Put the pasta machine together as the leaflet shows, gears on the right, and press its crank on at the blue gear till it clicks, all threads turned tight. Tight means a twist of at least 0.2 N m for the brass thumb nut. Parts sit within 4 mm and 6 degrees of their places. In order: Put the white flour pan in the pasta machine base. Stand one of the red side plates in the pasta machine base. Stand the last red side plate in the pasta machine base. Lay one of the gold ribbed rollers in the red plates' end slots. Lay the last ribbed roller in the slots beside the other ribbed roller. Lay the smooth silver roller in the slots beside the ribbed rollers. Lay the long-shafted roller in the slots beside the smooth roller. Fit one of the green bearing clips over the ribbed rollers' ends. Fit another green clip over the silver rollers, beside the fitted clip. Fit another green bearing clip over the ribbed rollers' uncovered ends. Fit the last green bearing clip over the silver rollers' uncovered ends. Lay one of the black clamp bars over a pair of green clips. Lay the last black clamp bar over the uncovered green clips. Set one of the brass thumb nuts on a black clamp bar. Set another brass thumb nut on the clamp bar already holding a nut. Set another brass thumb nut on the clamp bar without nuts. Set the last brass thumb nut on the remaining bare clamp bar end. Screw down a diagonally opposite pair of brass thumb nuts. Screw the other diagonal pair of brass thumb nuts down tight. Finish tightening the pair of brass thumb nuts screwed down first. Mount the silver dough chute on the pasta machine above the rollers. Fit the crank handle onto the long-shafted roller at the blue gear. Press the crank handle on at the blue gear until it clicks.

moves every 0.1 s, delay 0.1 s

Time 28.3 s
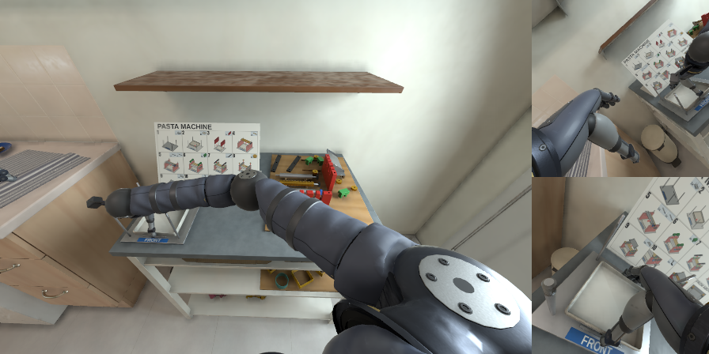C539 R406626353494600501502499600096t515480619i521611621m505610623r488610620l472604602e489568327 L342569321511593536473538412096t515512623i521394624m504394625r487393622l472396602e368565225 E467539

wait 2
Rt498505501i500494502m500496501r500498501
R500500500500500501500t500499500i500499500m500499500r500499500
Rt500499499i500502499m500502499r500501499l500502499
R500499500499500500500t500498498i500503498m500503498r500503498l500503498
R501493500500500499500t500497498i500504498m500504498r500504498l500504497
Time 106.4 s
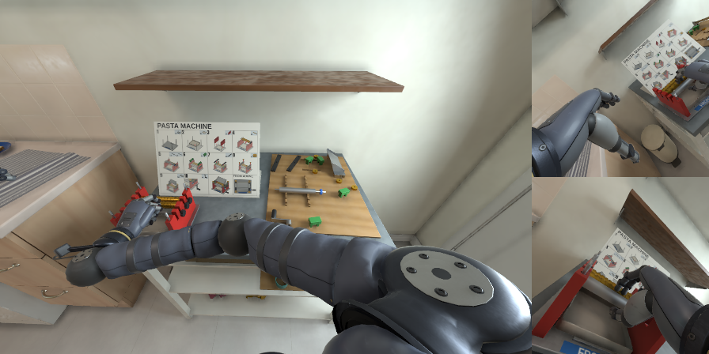C539 R406611348504574567506433574031t515524624i524570625m506570625r490540563l479540557e482587311 L342568321511593536473538412096t515512623i521394624m504394625r487393622l472396602e368565225 E467539

R500488489
R501479481500499500500
R503473475499497500500
R509472477498496499500e506519494
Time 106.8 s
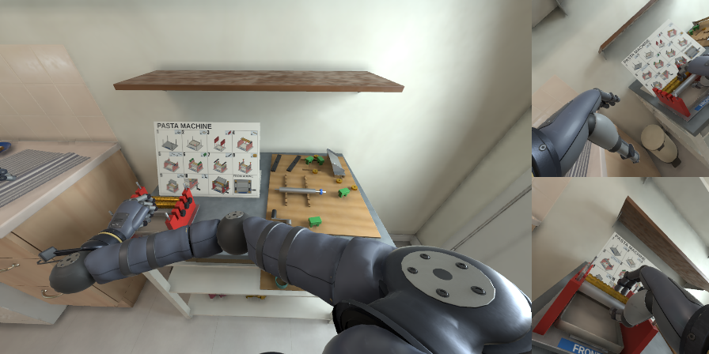C539 R406603340502575567504433574031t515524624i524570625m506570625r490540566l479539559e481585312 L342568321511593536473538412096t515512623i521394624m504394625r487393622l472396602e369565225 E467539

R515475482498497499500e511536485
R524478487499498499500e514539482
R532480488499498498500e517537482
R543486491499501498500e520540478
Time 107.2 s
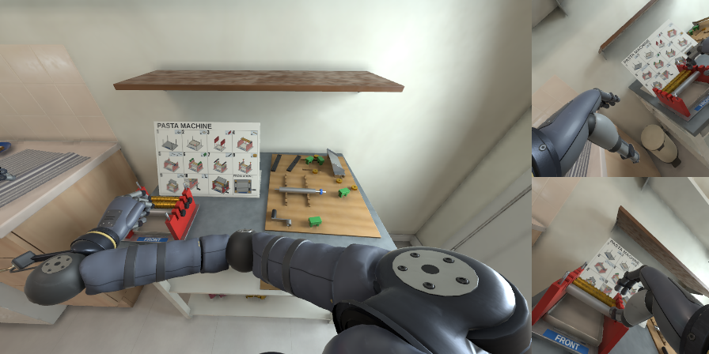C539 R413593333500576565500435576032t515524624i524570625m506570625r490540566l479539559e485597307 L342568321512593536473538412096t515512623i521394624m504394625r487393622l472396602e368565225 E467539

R554492495499505499500e524541474
R562500500499508499500e529539475
R565506505499509498500e533534481
R564511512499509498500e538529491
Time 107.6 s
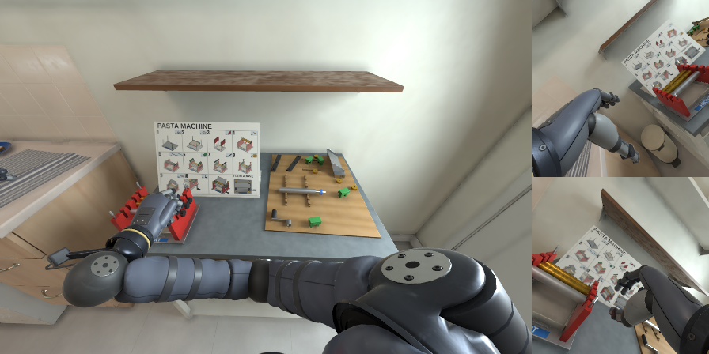C539 R437591332505578562504438578032t515524624i524570625m506570625r490540566l479539559e496614297 L342568321512593536473538412096t515512623i521394624m504394625r487393622l472396602e368565225 E467539

R562513519499507499500
R560515525498506500500e546523497
R559516530498504500500e546523486
R557517532499503500500
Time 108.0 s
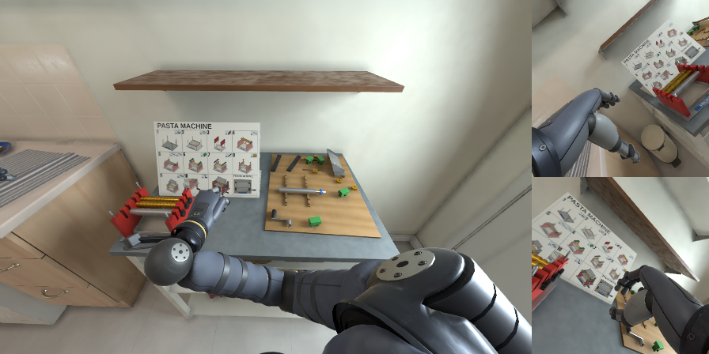C539 R464597340511580559511440579032t515524624i524570625m506570625r490540566l479539559e513625295 L342568321512593536473538412096t515512623i521394624m504394625r487393622l472396602e368565225 E467539

R556518532500502501500
R556518532501502501500
R556518532501502501500e556507489
R556518532e555503485
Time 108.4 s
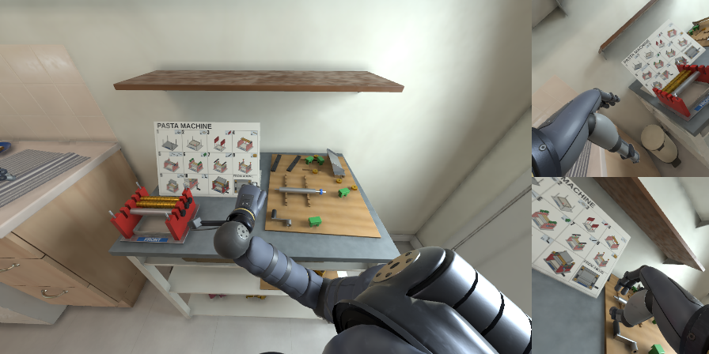C539 R488604354511580558514441579032t515524624i524570625m506570625r490540566l479539559e537631292 L342568321512593536473538412096t515512623i521394624m504394625r487393622l472396602e368565225 E467539

R555518532501499501500
R554517533502497500500
R553517534502496500500
R548516533501495500500e558479495
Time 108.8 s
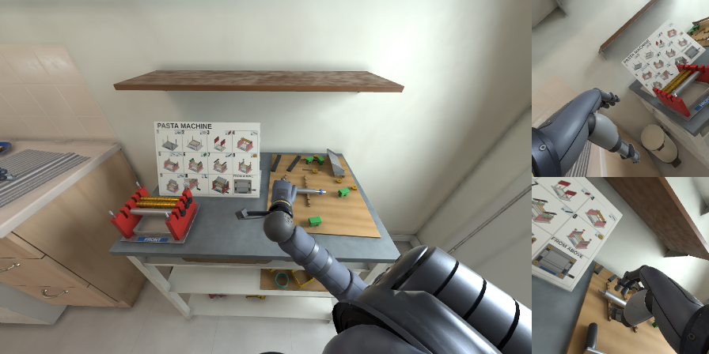C539 R512612369509580560513440579032t515524624i524570625m506570625r490540566l479539559e563630287 L342568321512593536473538412096t515512623i521394624m504394625r487393622l472396602e368565225 E467539

R540513529501495500500e548478496
R531509522501496499500e534482496
R522507515501497499500e522488496
R513504509e512493498
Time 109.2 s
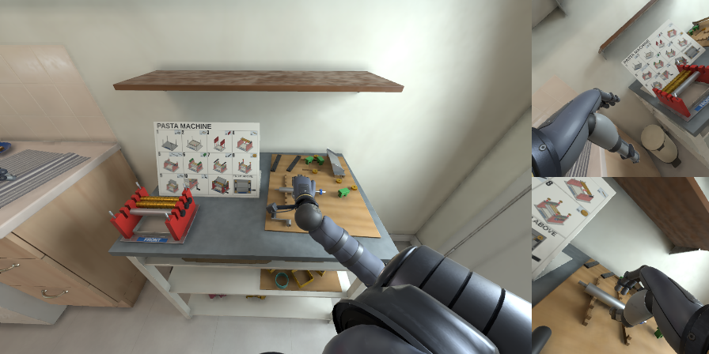C539 R528617380506579561507439579032t515524624i524570625m506570625r490540566l479539559e583621285 L342568321511593536473538412096t515512623i521394624m504394625r487393622l472396602e368565225 E467539

R505502504
hold
hold
hold
hold
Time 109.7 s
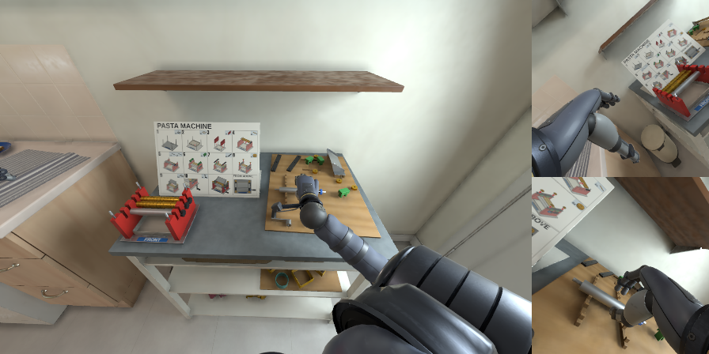C539 R530618382505579561506438578032t515524624i524570625m506570625r490540566l479539559e587619284 L342568321511593536473538412096t515512623i521394624m504394625r487393622l472396602e368565225 E467539

R500506504
R500512509t500504500i499496500m501496500
R500514511i499495500m501495500
R501512510t500504500i500495500m500495500
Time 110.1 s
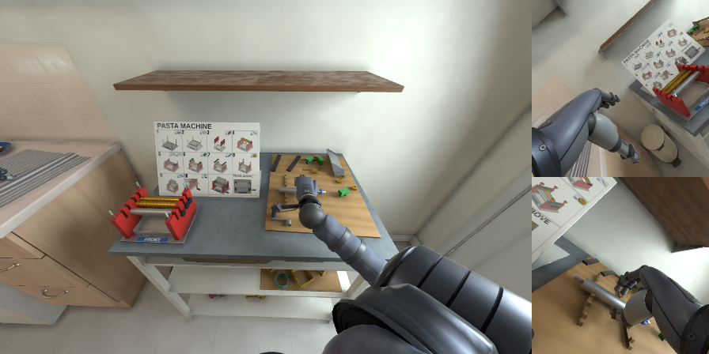C539 R530621384505579561506438578027t515526624i524568625m506568625r490540566l479539559e586620284 L342568321511593536473538412096t515512623i521394624m504394625r487393622l472396602e368565225 E467539

R501507505t500504500i500495500m500495500
R500502501t500504500i501500500m500495500
R500501500t500499500i500499500m500499500
Rt500505499i499496499m499497499
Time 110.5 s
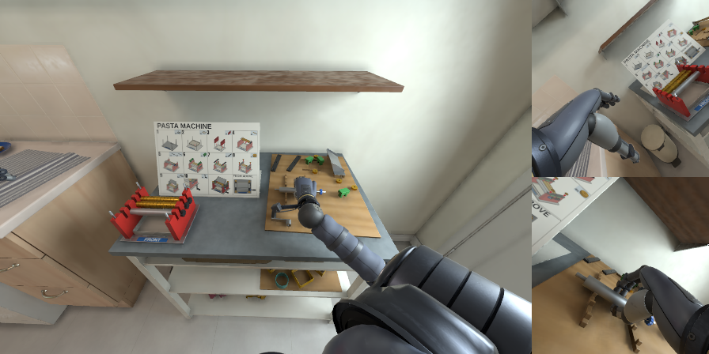C539 R530623386505579562506438578021t515529624i524565626m507564626r490540566l479539559e585621285 L342568321511593536473538412096t515512623i521394624m504394625r487393622l472396602e368565225 E467539

Rt501512497i499492498m499494497r500500497l500500498
Rt501516495i499491497m500492496
R500499499r500500497l501500497
R500494499t502516495i498490497m500491497r500500497
R499487499l501500498
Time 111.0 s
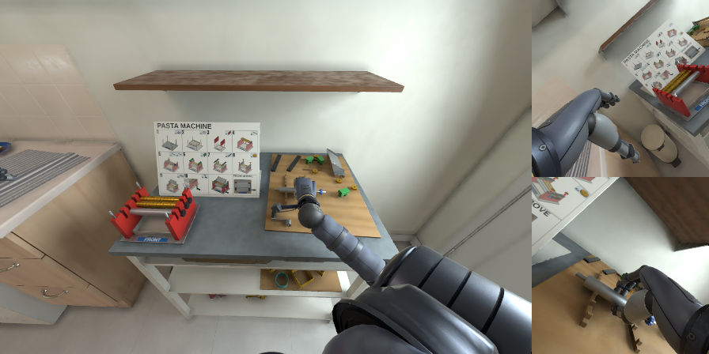C539 R530623386505579561506438578018t515531624i524564625m507564625r490540563l479539557e585621284 L342568321511593536473538412096t515512623i521394624m504394625r487393622l472396602e368565225 E467539

R496483497r500500497l500500498
R492484493501500501500l500500498
R482486485501500502500i499491498r500501497l500500498e491505502
R472488477501501502500e482511501
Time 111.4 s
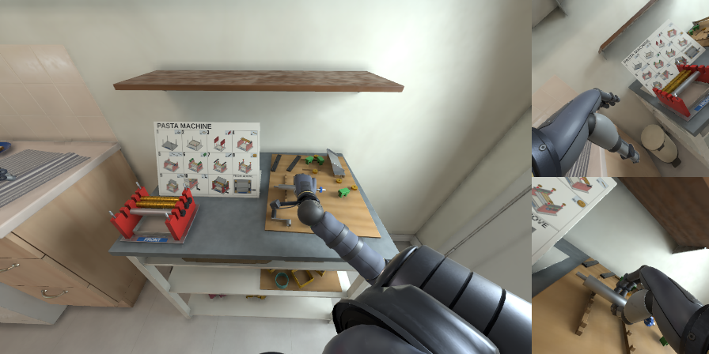C539 R528618385505579562507438578018t516530624i523563625m507563625r490540559l479539554e584621286 L342568321511593536473538412096t515512623i521394624m504394625r487393622l472396602e368565225 E467539

R461488471501501502500l500501498e468517500
R452487468501501503500e457520500
R447486467500501504500t501517495r499501499e448519503
R445485469499501503500e442516504
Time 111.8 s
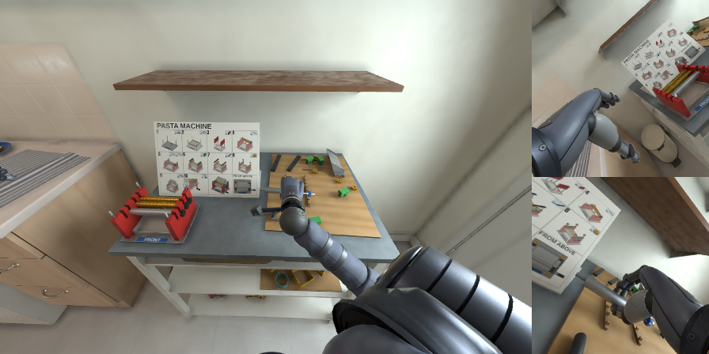C539 R512613373503578563510437577018t516530624i524563626m507562625r490541557l479540552e571627286 L342568321511593536473538412096t515512623i521394624m504394625r487393622l472396602e368565225 E467539

R443483472498500503500r500501499l500501499e438511506
R442482474497499503500e441503515
R442480477497498502500e444496521
R442478480498498501500m499493497r499501499e441492517
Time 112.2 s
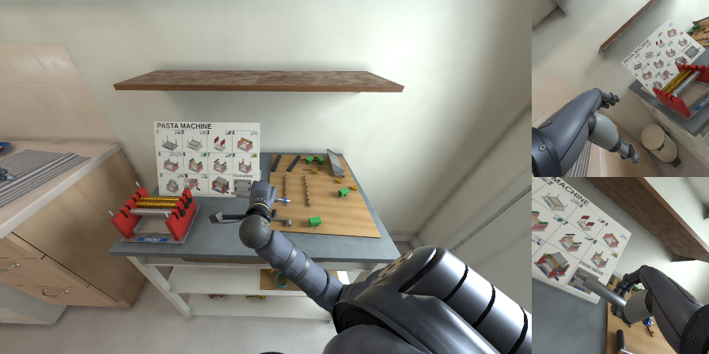C539 R487606360499579561514440579018t515530624i524562626m507562625r490542556l478541551e546632290 L342568321511593536473538412096t515512623i521394624m504394625r487393622l472396602e368565225 E467539

R441477482499497500500e438489510
R440476484499497499500e440485506
R440474487500496499500e447476518
R440473489502496498500e457466534
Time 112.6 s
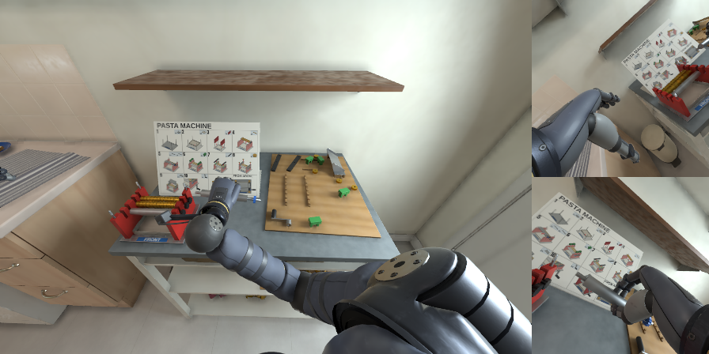C539 R462596353497580559511441580018t515530624i524562626m506562625r490543556l478541551e519627295 L342568321511593536473538412096t515512623i521394624m504394625r487393622l472396602e368565225 E467539

R442477491504497496500e464459541
R444482493506497496500e467455537
R449491493507498497500e473459528
R454500492509498497500e477465518
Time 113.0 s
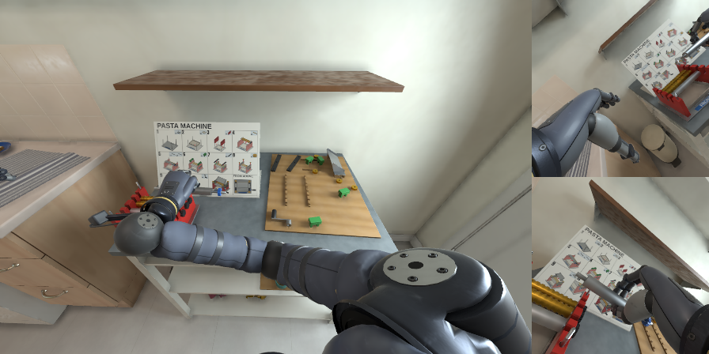C539 R436586348499577564504436577018t515530624i524562626m506562625r490543556l478541551e502610310 L342568321511593536473538412096t515512623i521394624m504394625r487393622l472396602e368565225 E467539

R456513490511499498500e478471508
R458524488512501499500e475476498
R463531488513502499500e474480491
R469531489512501499500e476487484
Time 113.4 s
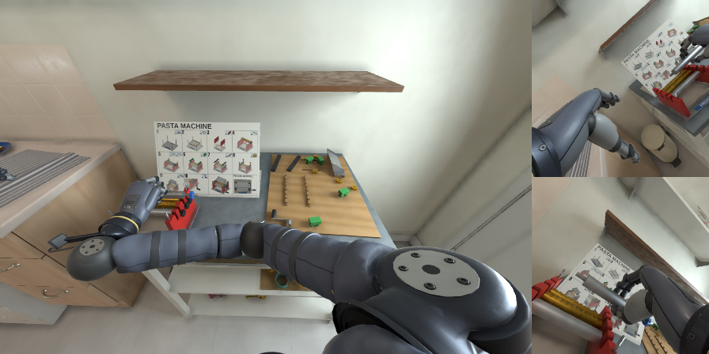C539 R416590345502565576501424565018t515530624i524562626m506562625r490543556l478541551e490596314 L342568321511593536473538412096t515512623i521394624m504394625r487393622l472396602e368565225 E467539

R479525492509501500500e482496481
R487517495505501501500
R494509497502500500500
hold
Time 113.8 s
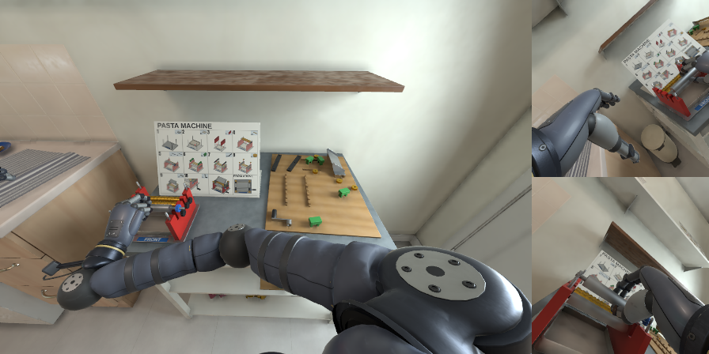C539 R406600342505553585503415553018t515530624i524562626m506562625r490543556l478541551e482593307 L342568321511593536473538412096t515512623i521394624m504394625r487393622l472396602e369565225 E467539

hold
hold
hold
hold
R500500500e499493504
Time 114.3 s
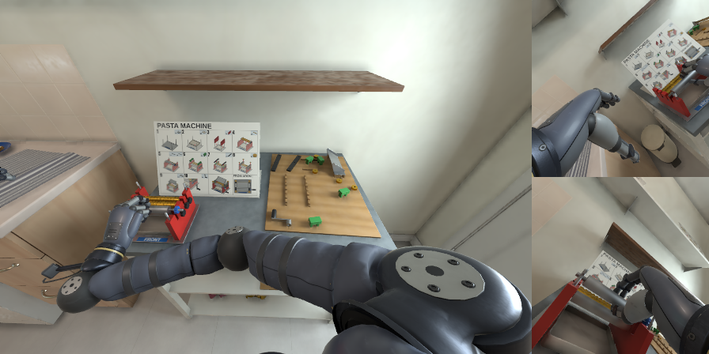C539 R405601341504553585502415553018t515530624i524562626m506562625r490543556l478541551e482593306 L342568321511593536473538412096t515512623i521394624m504394625r487393622l472396602e368565225 E467539

Re497488506
hold
R500500499500501499500
R500503498500502498500
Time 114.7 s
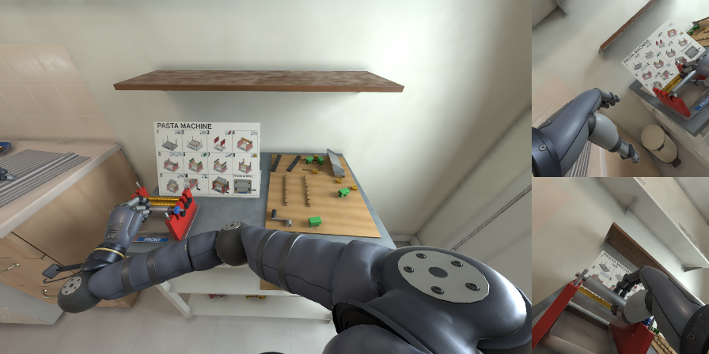C539 R405601341504552585502415552018t515530624i524562626m506562625r490543556l478541551e481590307 L342568321511593536473538412096t515512623i521394624m504394625r487393622l472396602e368565225 E467539

R500506498500503498500
R500512499e495499494
R500514499e497499496
Re498499498
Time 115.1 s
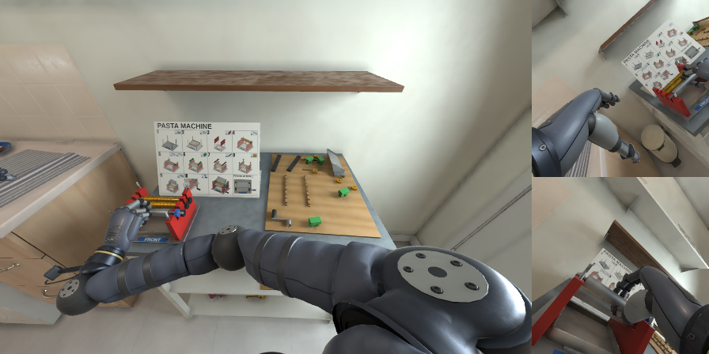C539 R405605341508552585502415552018t515530624i524562626m506562625r490543556l478541551e479590305 L342568321511593536473538412096t515512623i521394624m504394625r487393622l472396602e369565225 E467539

hold
R501499500
hold
hold
R500501500 L500501500
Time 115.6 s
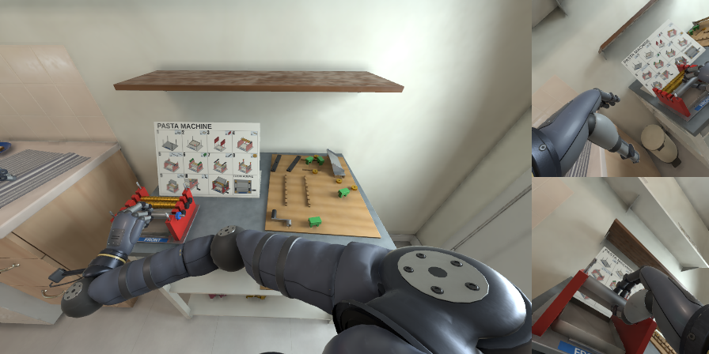C539 R405607341508552585502415552018t515530624i524562626m506562625r490543556l478541551e479590304 L342568321511593536473538412096t515512623i521394624m504394625r487393622l472396602e368565225 E467539

R500506500e499507500 L501506500e500507500
R500511499e499512500 L501511500e500513500
R500511500e500512501 L500511500e500512500
L500505500e500506500
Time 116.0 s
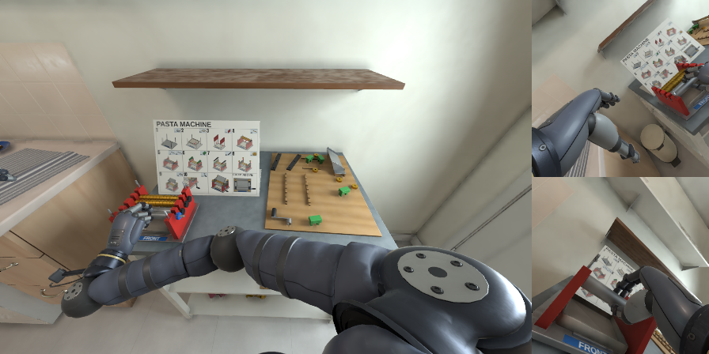C539 R405607341508552585502415553018t515530624i524562626m506562625r490543556l478541551e479590304 L342568321511593536473538412096t515512623i521394624m504394625r487393622l472396602e368565225 E467539

hold
hold
hold
hold
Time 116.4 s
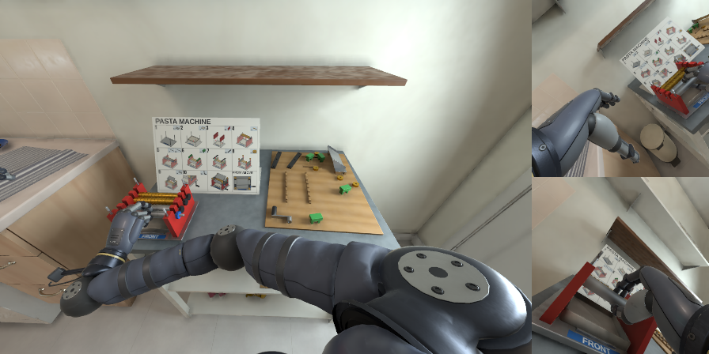C539 R405606341508552585502415552018t515530624i524562626m506562625r490543556l478541551e479590305 L342568321511593536473538412096t515512623i521394624m504394625r487393622l472396602e368565225 E467539

Rt501513496i499493497m500495498
R501499499500499500500t500504499i500498499m500498499
R501499499500500500500t500499500i500501500m500501500
Rt500498500i500503500m500502500
Rt500498500i500504500m500504500
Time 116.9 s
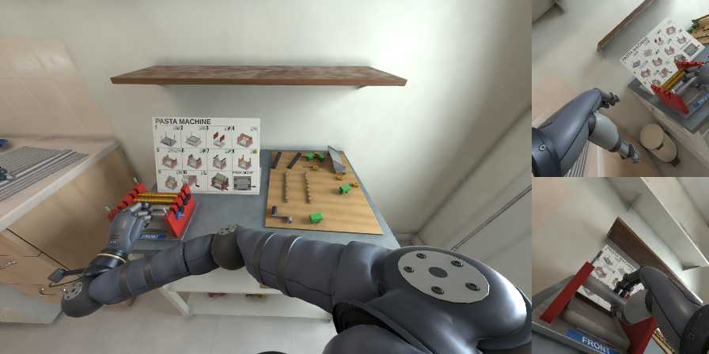C539 R405606341508552585502415553020t515528624i524563625m506563625r490543556l478541551e479590305 L342568321511593536473538412096t515512623i521394624m504394625r487393622l472396602e368565225 E467539

Rt500497500i500505500m500505500
Rt500495500i500506500m500506500r500500503l500500503
Rt500497500r500499503l500499503
Ri500502500r500498507l501498506
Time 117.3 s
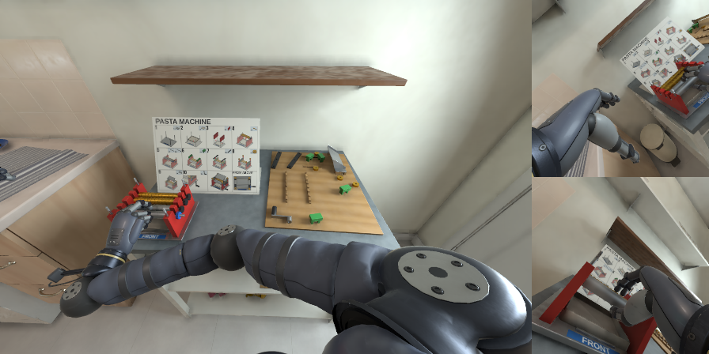C539 R405606341508552585502415552031t515524624i524570625m506569625r490542557l478541552e479590305 L342568321511593536473538412096t515512623i521394624m504394625r487393622l472396602e368565225 E467539

Rr500499503l501499504
R500499500r500500502l500500503
R500495497496500500500r500500502l500500502
R499489494492500500500
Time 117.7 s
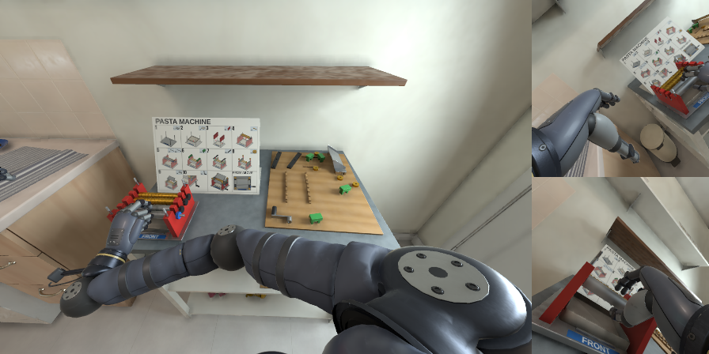C539 R405606341508552585502415552033t515523624i524571625m506570625r490541562l478540557e479590305 L342568321511593536473538412096t515512623i521394624m504394625r487393622l472396602e368565225 E467539

R499484494488500500500r500500502
R500482495485500501500r500500502l501500501
R500481498484500501500
R500481500484500501500e499495502
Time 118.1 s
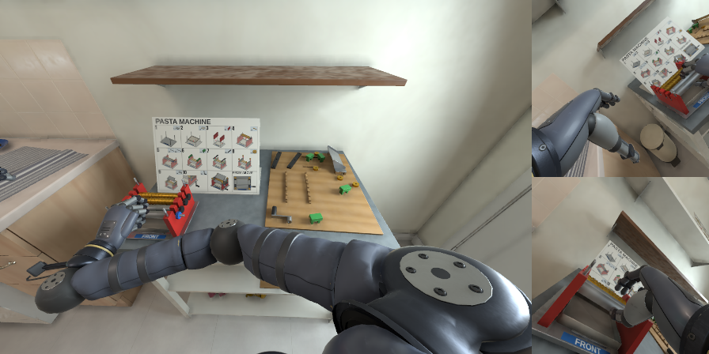C539 R405601338508566575502425566033t515523624i524571625m506570625r490541564l478540559e479587307 L342568321511593536473538412096t515512623i521394624m504394625r487393622l472396602e368565225 E467539

R501481502486500500500r500499501e499499499
R504481503488500500500e500503498
R512479507491498501500e507510502
R523478512494496501500e516517508
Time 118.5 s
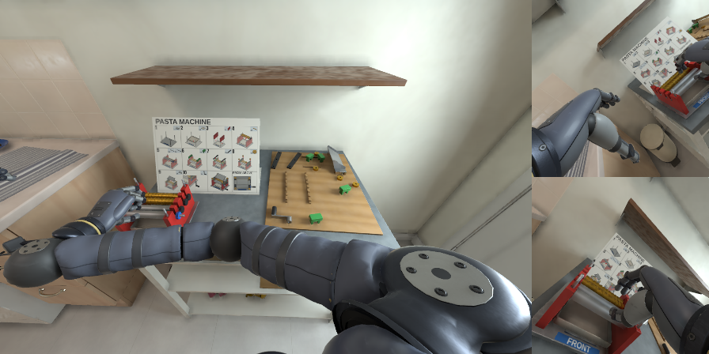C539 R406593338507581558502441581033t515523624i524571625m506570625r490540566l479540559e478586307 L342568321511593536473538412096t515512623i521394624m504394625r487393622l472396602e368565225 E467539

R537478519494495501500e525523514
R548478524492494501500e529525515
R555479527491494500500e529524511
R557481527490495499500e524522504
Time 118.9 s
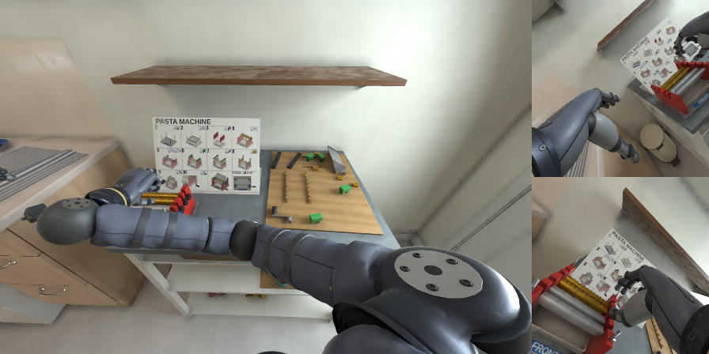C539 R420583345501587549497451587033t515523624i524571625m506570625r490540566l479540559e488595312 L342568321512593536473538412096t515512623i521394624m504394625r487393622l472396602e368565225 E467539

R558485526490496499500e517520498
R559488525491497498500e511517494
R560490525492497498500e507514492
R561492524492497498500e504509492
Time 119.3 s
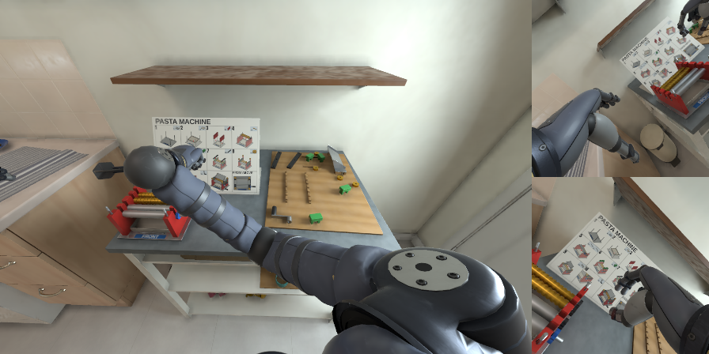C539 R445577356499594535490465593033t515523624i524571625m506570625r490540566l479540559e496604312 L342568321512593536473538412096t515512623i521394624m504394625r487393622l472396602e368565225 E467539

R562495522493496499500e503507495
R562498521494495500500e501504497
R562501520495494500500e498501498
R562502519495493501500e493494499
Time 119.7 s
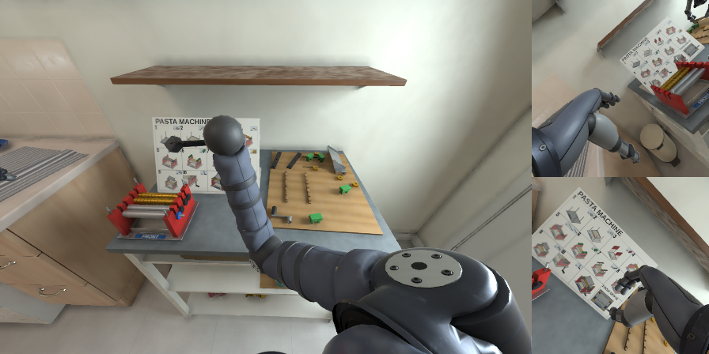C539 R473574366498597525484475595033t515523624i524571625m506570625r490540566l479540559e498607310 L342568321511593536473538412096t515512623i521394624m504394625r487393622l472396602e368565225 E467539

R563503517495492502500e484485500
R564505516495492502500e475473504
R564508515495493502500e470458510
R563510513494493502500e474444520
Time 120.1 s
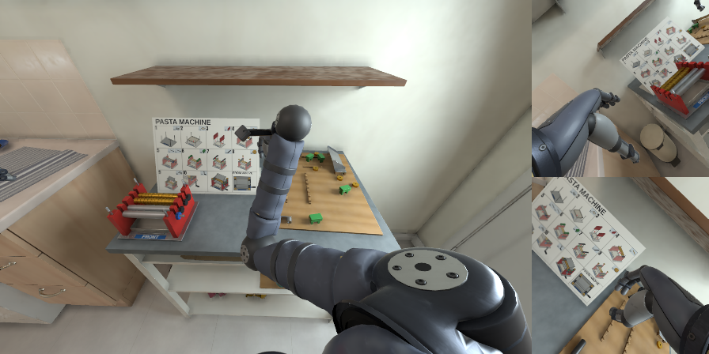C539 R501576373492598517474482595033t515523624i524571625m506570625r490540566l479540559e492601311 L342568321511593536473538412096t515512623i521394624m504394625r487393622l472396602e368565225 E467539

R562513510494493501500e486438528
R561515509494493500500e503441534
R561518507495494499500e519454536
R561520506496496499500e531470535
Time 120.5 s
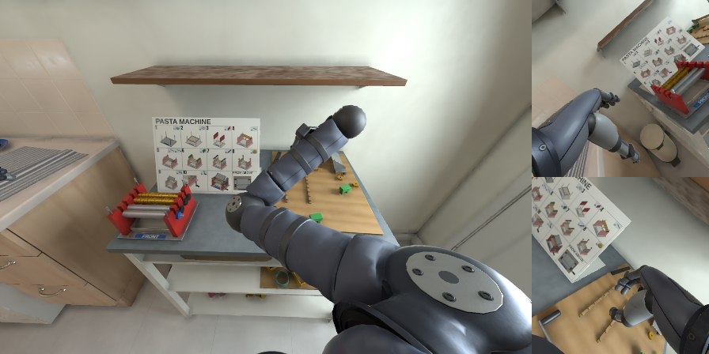C539 R532583378487599506464490593033t515523624i524571625m506570625r490540566l479540559e489572326 L342568321511593536473538412096t515512623i521394624m504394625r487393622l472396602e368565225 E467539

R560524505499498499500e535486530
R558528505503500499500e533485525
R555532504507502498500e529476521
R550534503509504498500e528473518
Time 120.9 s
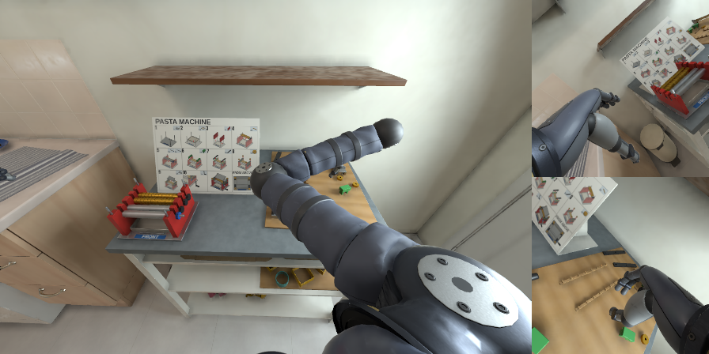C539 R557595380488599506462490592033t515523624i524571625m506570625r490540566l479540559e504563338 L342568321511593536473538412096t515512623i521394624m504394625r487393622l472396602e368565225 E467539

R542532502510505498500e529477515
R534528503510504498500e525490511
R524520502508503498500e517504506
R516513501506503498500e511507503
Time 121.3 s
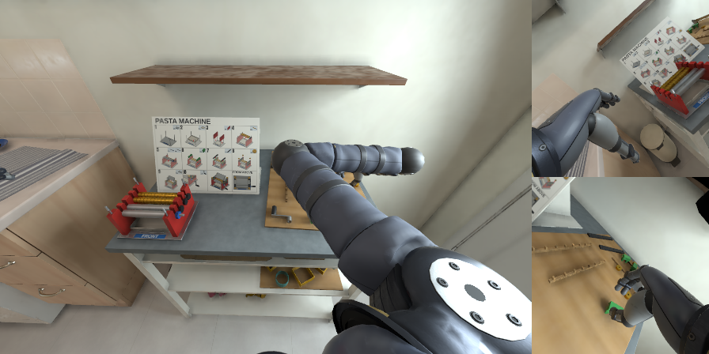C539 R573607381490598519466478592033t515523624i524571625m506570625r490540566l479540559e514557343 L342567321511593536473538412096t515512623i521394624m504394625r487393622l472396602e368565225 E467539

R508507500
hold
hold
hold
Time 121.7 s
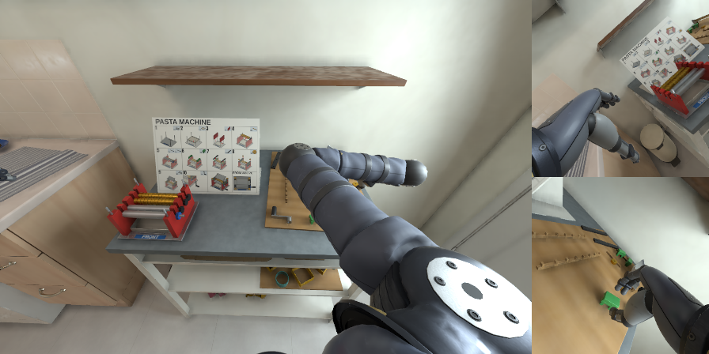C539 R578611382492597525468474591033t515523624i524571625m506570625r490540566l479540559e517560344 L342568321511593536473538412096t515512623i521394624m504394625r487393622l472396602e368565225 E467539

hold
R499506503
R498512506t500504500i500496500m500496500
R498515507t500505500i500495500
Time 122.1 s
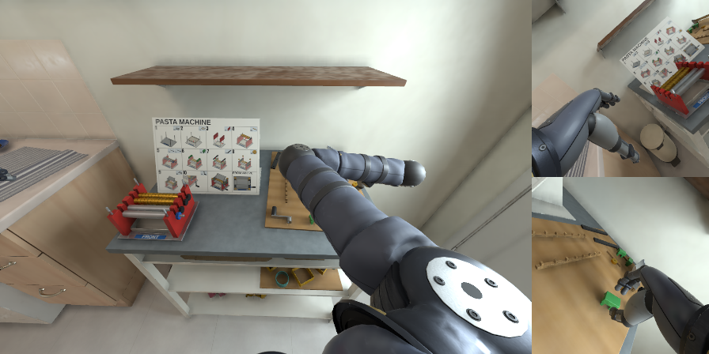C539 R577614383492597524468474591031t515524624i524570625m506569625r490540566l479540559e517561344 L342568321511593536473538412096t515512623i521394624m504394625r487393622l472396602e368565225 E467539

R499514505t500505500i500495500m500496500
R499509502t500505500i500495500m500495500
Rt500504500i500495500
Rt500499500i500494500m500498500
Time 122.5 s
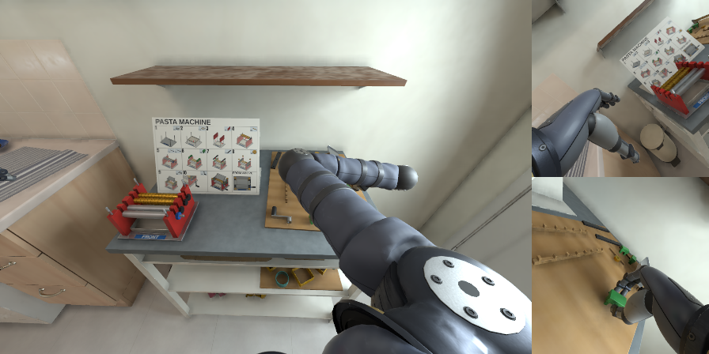C539 R577618384492597524468474591021t515529625i524564626m506565625r490540566l479540559e517563343 L342568321511593536473538412096t515512623i521394624m504394625r487393622l472396602e368565225 E467539

Rt501507498i499497499m500498499r500500499
Rt502515496i499495498m500495498r500500497l500500498
Rt502522493i498493497m500492497
Rt502519494i499491497r500500497l501500497
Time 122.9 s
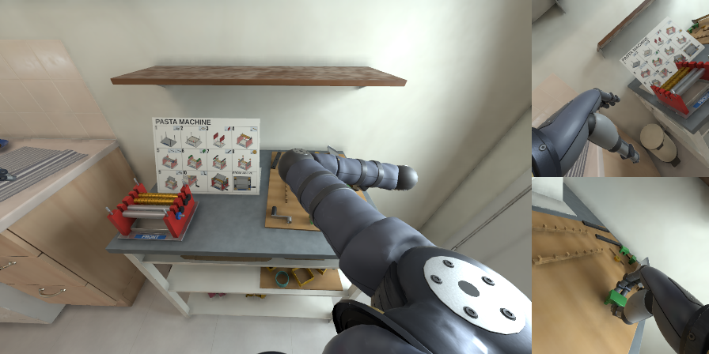C539 R577618384492597524468474591018t515531624i524563625m507564625r490540564l478540558e516563343 L342568321511593536473538412096t515512623i521394624m504394625r487393622l472396602e368565225 E467539

Rt502519494i498489497m499490497r500500497
Rm499490496r500500497l501501498
Rr500500497l500500498e499517497
R501500500e498538492
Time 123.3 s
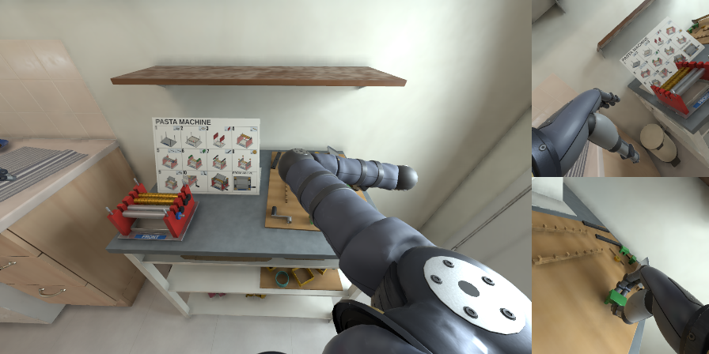C539 R577617384492597525468474591017t515530624i523562626m506563625r490540561l479540555e516563343 L342568321511593536473538412096t515512623i521394624m504394625r487393622l472396602e368565225 E467539

Rm500492497r500501497l500500498e499547488
Re502545486
Re505543485
Rr500501499l500501498e509542484
